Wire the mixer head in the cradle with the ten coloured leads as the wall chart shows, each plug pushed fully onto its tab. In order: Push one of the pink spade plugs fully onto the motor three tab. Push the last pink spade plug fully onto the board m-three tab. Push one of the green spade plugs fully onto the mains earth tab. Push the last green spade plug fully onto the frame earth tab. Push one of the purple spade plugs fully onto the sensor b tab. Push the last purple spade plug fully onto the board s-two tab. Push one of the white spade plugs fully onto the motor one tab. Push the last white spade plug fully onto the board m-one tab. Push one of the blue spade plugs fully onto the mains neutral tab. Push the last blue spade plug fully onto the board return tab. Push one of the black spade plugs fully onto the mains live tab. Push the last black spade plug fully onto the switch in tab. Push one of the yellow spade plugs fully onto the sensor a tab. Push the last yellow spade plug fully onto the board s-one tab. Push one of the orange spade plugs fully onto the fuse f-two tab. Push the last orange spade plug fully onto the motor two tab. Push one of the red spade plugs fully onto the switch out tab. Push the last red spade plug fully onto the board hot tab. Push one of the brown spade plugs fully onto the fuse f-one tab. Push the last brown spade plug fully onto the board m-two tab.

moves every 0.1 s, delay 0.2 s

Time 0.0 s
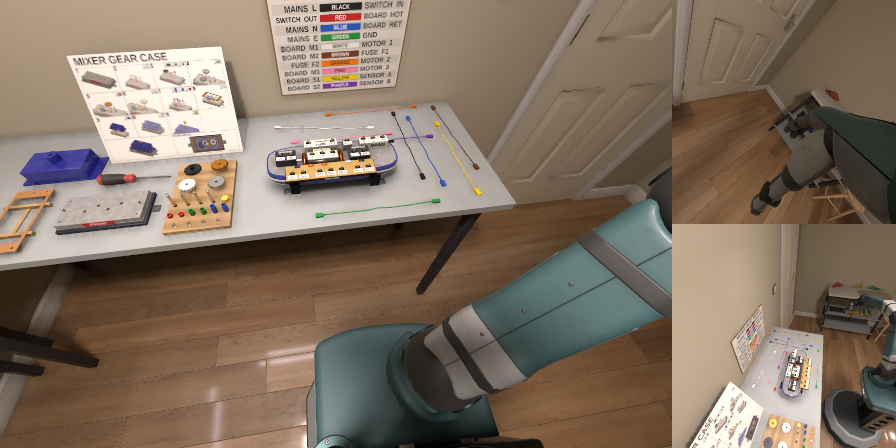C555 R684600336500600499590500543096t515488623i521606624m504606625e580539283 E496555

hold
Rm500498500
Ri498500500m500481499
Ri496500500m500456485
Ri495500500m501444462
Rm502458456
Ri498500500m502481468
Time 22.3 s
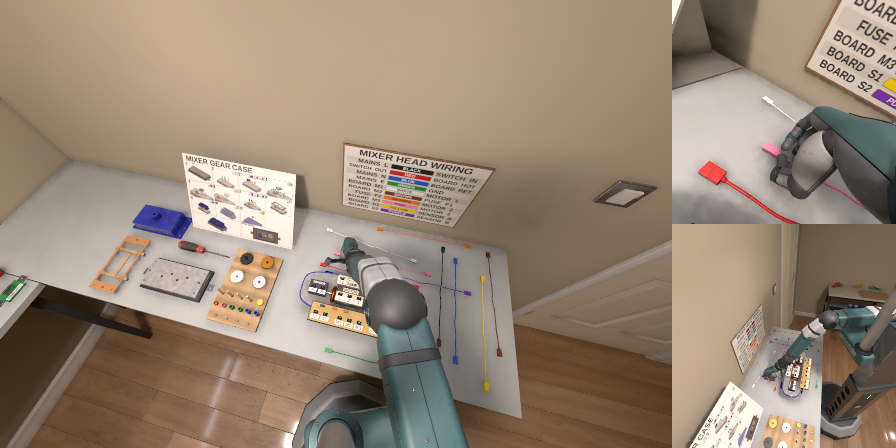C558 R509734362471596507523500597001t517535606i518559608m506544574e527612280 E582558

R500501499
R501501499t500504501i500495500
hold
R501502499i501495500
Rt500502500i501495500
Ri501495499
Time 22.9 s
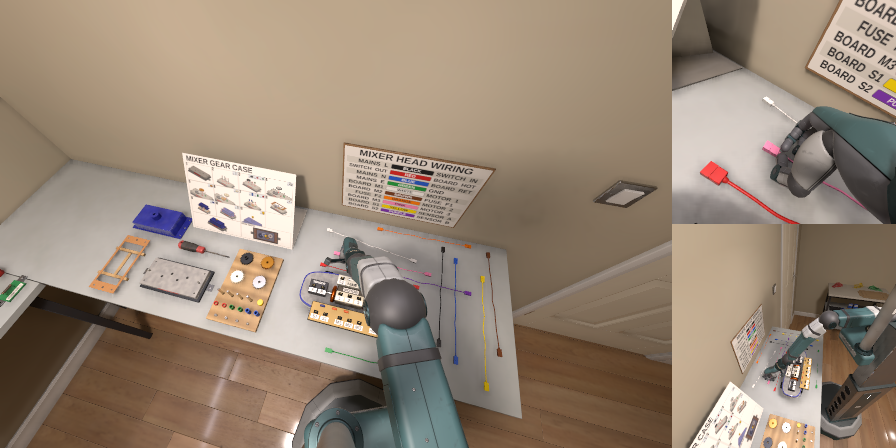C558 R509734362471596507523500597000t517537606i519556608m506543574e527612280 E582558

Rt500503500i500495499
Ri500495498
Rt500499500i500499500
Rt501510494i502490493m500500499
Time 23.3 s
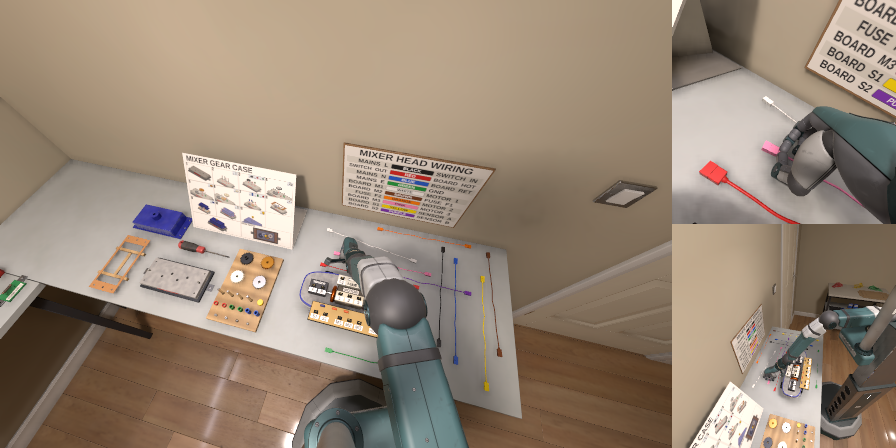C558 R509734362471596507523500597000t518539606i519552608m506543574e527612280 E582558

Rt503520486i505481485m500500497
Rt504527479i506476478
Rt504526480m500500497
Rm500500497
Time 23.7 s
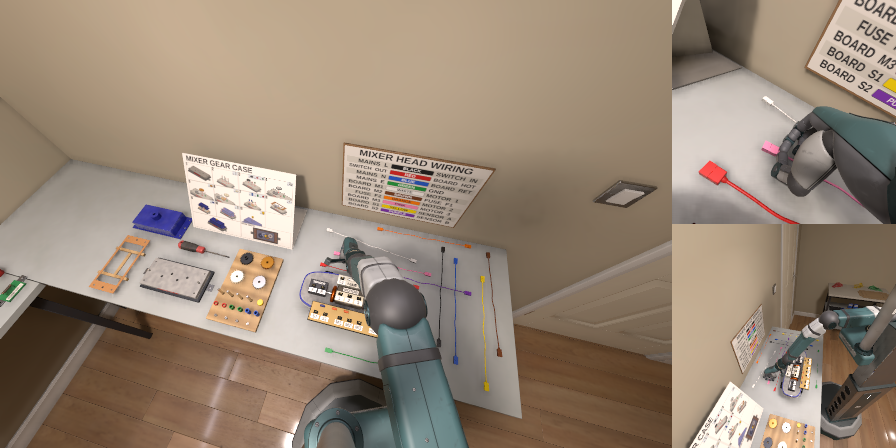C558 R509734362471596507523500597000t518539606i519551608m506543572e527612280 E582558

Ri506477480m500500497
Rm500500497
Rt505525481m500500497
R500500499i506477479m500500497
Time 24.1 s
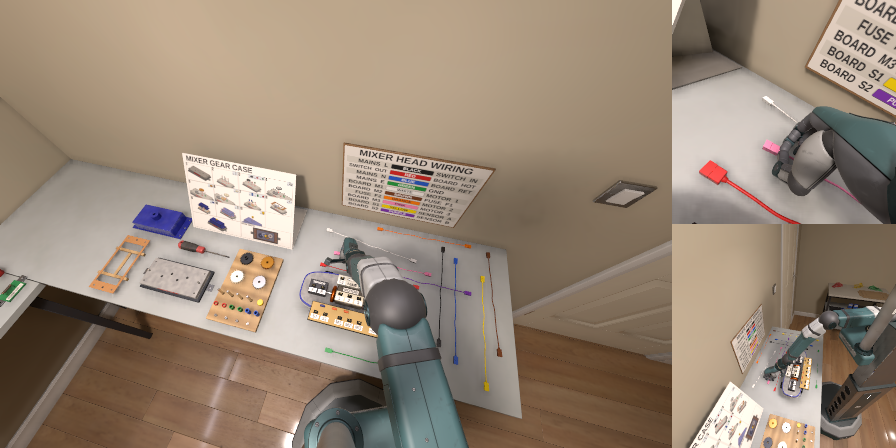C558 R509734362471596507523500597000t518541605i520550607m506544569e527612280 E582558

R500494499t505525480m500500497
R500487500
R501479500t504523483i505479482m500501498
R503474499500501500500t503519487i504482486m500500497
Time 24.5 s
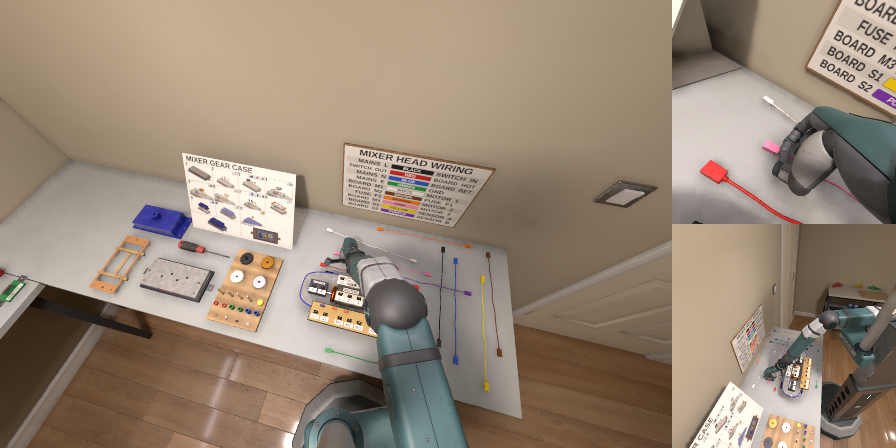C558 R509733362471596507523500597000t518541606i519550607m507544565e527611280 E582558

R504473499t502516490i503485489m500501497
R504476499t502513492i503487491
R504480499m500501500
R503484498499501500500t502514492i503486490
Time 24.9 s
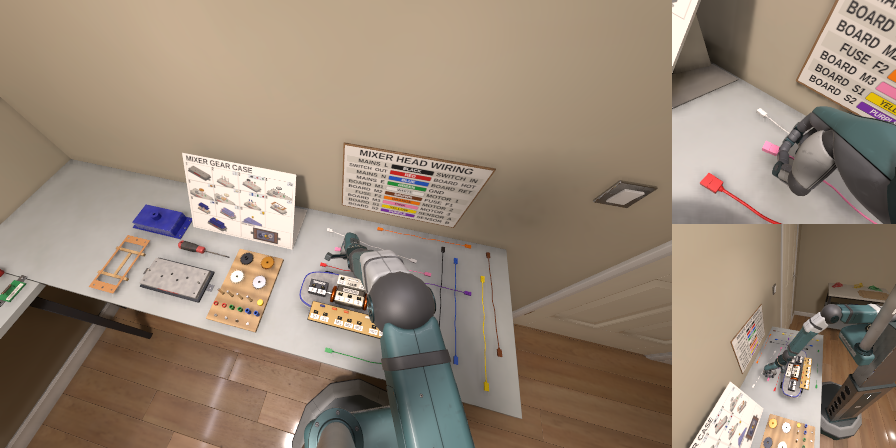C558 R510722362471596507524500597000t517541606i520550608m507544561e528599279 E582558

R503487499t502513492i503487490
R502490500
R501495499m500500501
hold
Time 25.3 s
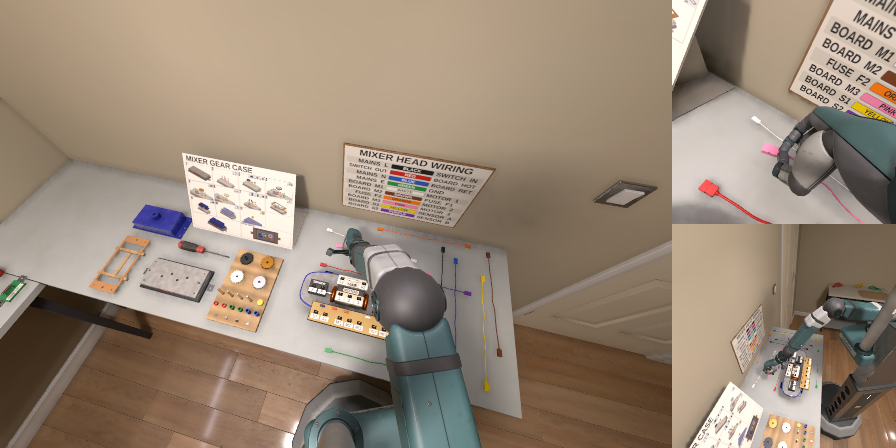C558 R511716362471596507525500597000t517540606i519551608m507545562e529595278 E582558

hold
hold
hold
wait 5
R502490499
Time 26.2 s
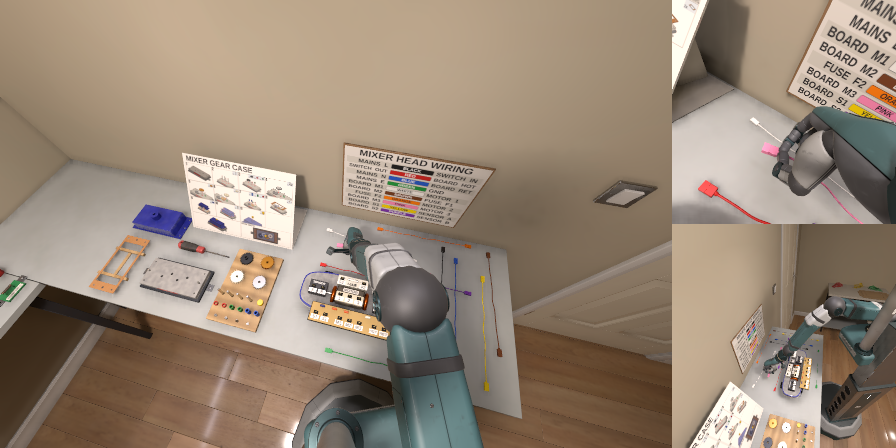C558 R511714361471596507525501597000t517540606i519551608m507545562e529593278 E582558

R504479499500501500500
R507467498
R509458498500501500500
R510450497500502500500
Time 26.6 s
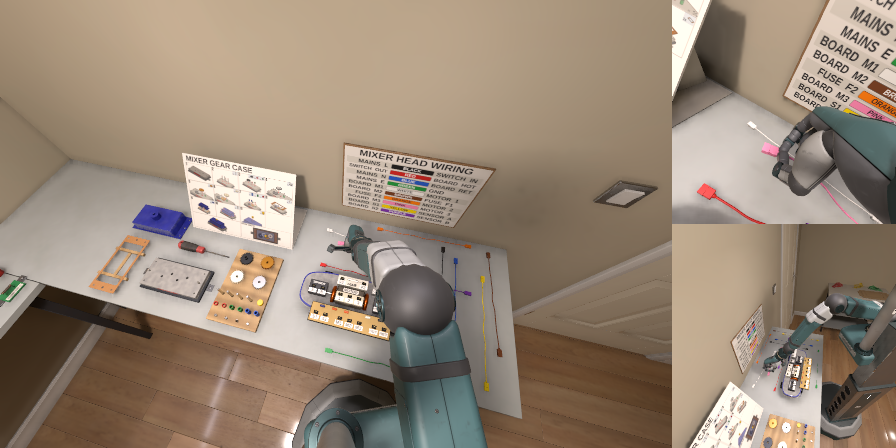C558 R512709361471596507526500597000t517540606i519551608m507545562e530590277 E582558

R510446497t502515491i503486489
R510445497500501500500t503517489i504484487
R510445497500502500500t504520486i505481484
R510445497t504522484i505479482
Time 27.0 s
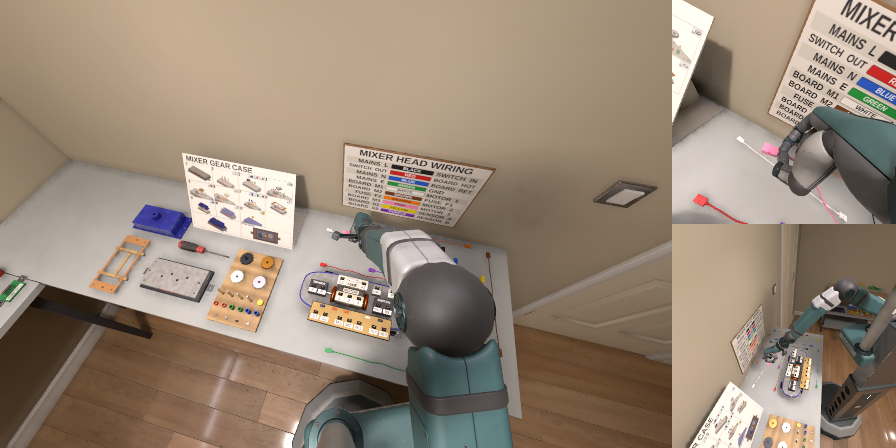C558 R517687360472596508528500596000t517540606i519551608m507545562e532574271 E582558

R507444498500500499500t505524482i506478480
R496447499501494496500t505526479i506476477
R484451500503488492500t505525481i506477479
R469465502505481488500t504521484i505480482m500501499
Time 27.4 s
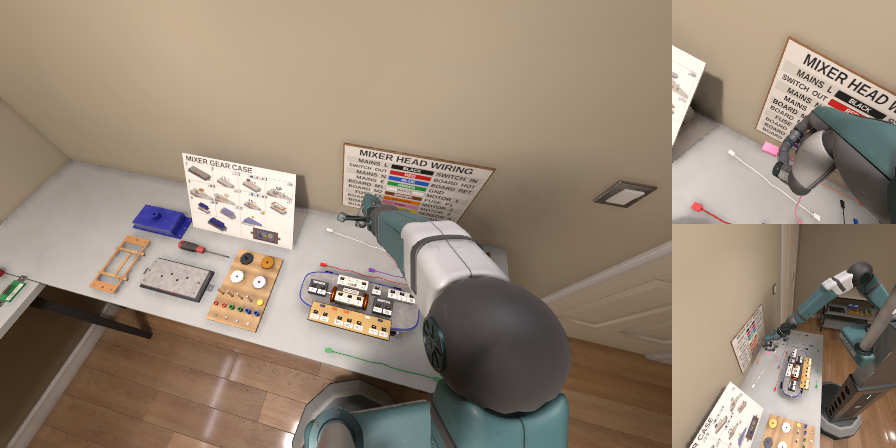C558 R520664359473596509528499596000t517541606i519550608m507545562e534558261 E582558

R458480503507476486500t503518488i504482486m500501498
R451492504508474485500t502514491i503485489
R450498504508475485500t502513492i503487490
R454500503508477486500t502515491i503485489m500499501
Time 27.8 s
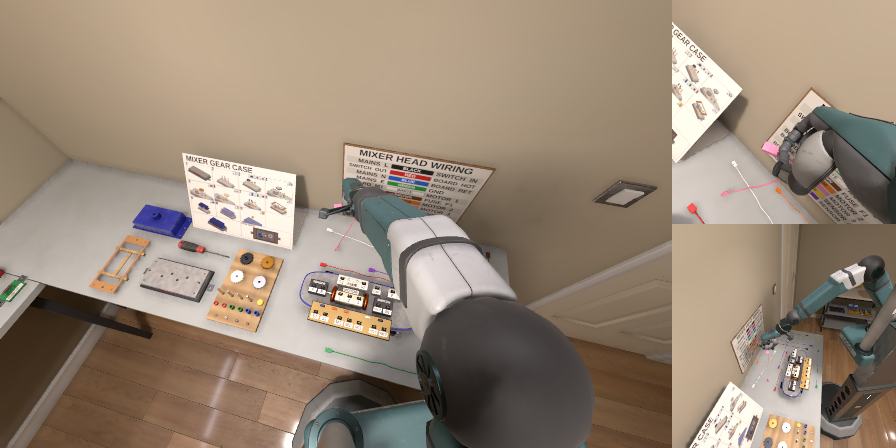C558 R504651360490599512493487599000t517541606i519551609m507546561e529553254 E582558

R460501501508480488500t503518488i504483486
R466500501507484490500t503517488
R472500500506487492500t503513492i503487490
R479500500504490494500
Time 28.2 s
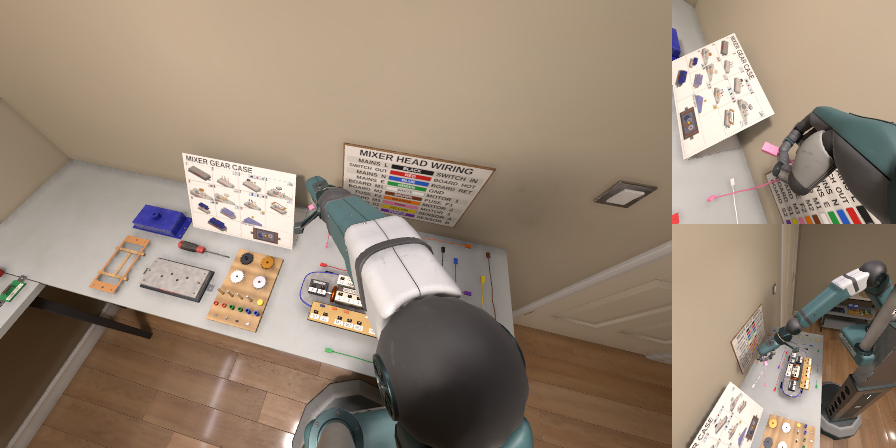C558 R488651362503597522461481590000t517541606i519551609m507545562e522555256 E582558

R485500500503493496500
R493500500m500500501
hold
hold
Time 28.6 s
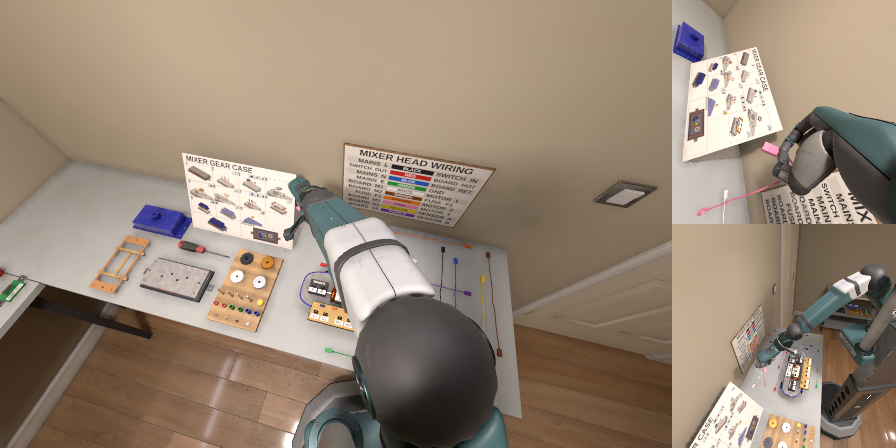C558 R482651362507596527450480584000t517540606i519551609m507545562e519556256 E582558

hold
B500500497
B500500487
R500499500 B500500473
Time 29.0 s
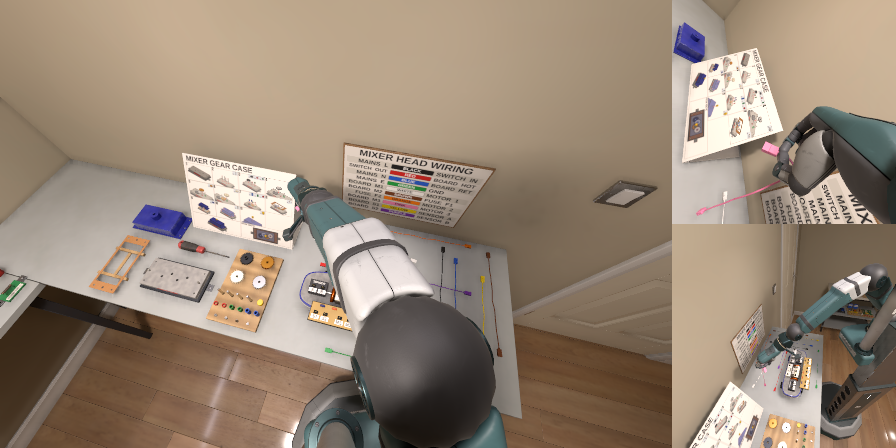C558 R482651362507596527450480584000t517540606i519551609m507545563e519557256 E582558

R501499500 B500500458
R502500500 B500500445
B500500435
B500500430
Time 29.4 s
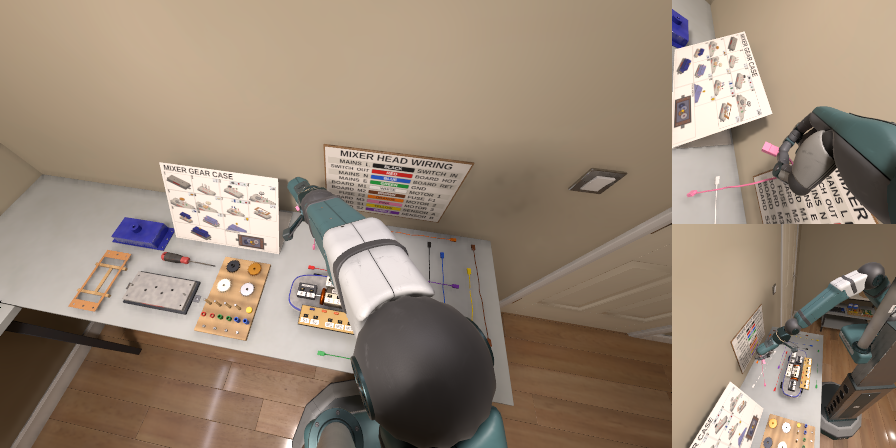C558 R482651363507596527450480584000t517540606i519551609m507545563e518557256 E582558

R501499500500500500500 B500500426
B500500426
B500500430
R500500499 B500500437
